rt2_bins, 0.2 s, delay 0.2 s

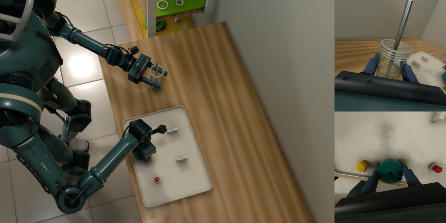R 424 -214 32, 1 0 -100, 64 -77 0, 60. L 498 69 90, 89 -44 -9, -45 -90 0, 53. Base. Camera 453 -699 1404, 5 43 -90, 100 -2 4

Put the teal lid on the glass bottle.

0 135 151 154 127 128 152 137 128 128 128 128 128 128 155 128 128 128
